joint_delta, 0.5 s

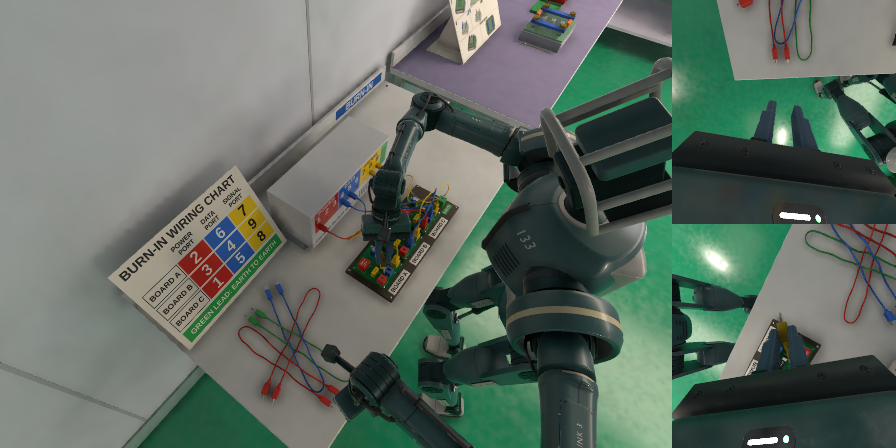R joints 91 22 -86 105 101 -74 -25, 383 41 208, -10 37 -93, 96 29 1, 13. L joints -26 104 31 115 103 -83 -8, 382 375 228, 7 -5 -100, -64 -77 -1, 22. Torso joints 418. Base. Camera 400 536 1055, 12 -55 -82, -98 -22 1

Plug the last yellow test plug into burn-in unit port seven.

R583641458623440459897487 L500501500500500500500500 B500500500
